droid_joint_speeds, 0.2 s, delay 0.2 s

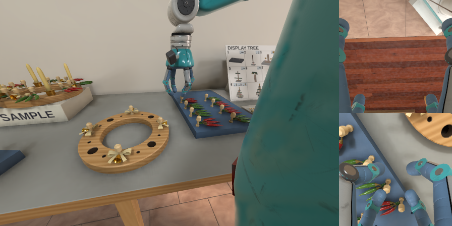R joints 76 98 -84 130 94 -72 74, 333 -389 116, -1 0 -100, 90 -44 -1, 40, tips 0 -26 123, 27 0 123, 0 27 123, -26 0 123. L joints 130 99 -98 125 -55 98 -39, 304 347 338, 0 0 -100, 0 -100 0, 126, tips 0 73 123, 73 0 123, 0 -73 123, -73 0 123. Torso joints 416. Base. Head -53 29. Camera 132 -72 235, 53 -70 -48, -80 -61 0

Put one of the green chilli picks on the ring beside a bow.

[-0.14, 0.11, -0.01, -0.16, -0.02, 0.06, 1.29, 0.69, 0.000, 0.000, 0.000, 0.000, 0.000, 0.000, 0.000, 0.000, 0.000, 0.000, 0.000, 0.000, 0.00, 0.00, 0.00, 0.00, 0.00, 0.00, 0.00, 0.00, 0.000, 0.000, 0.000, 0.000, 0.000, 0.000, 0.000, 0.000, 0.000, 0.000, 0.000, 0.000, 0.000, 0.000, 0.000, 0.00, 0.00, 0.00]
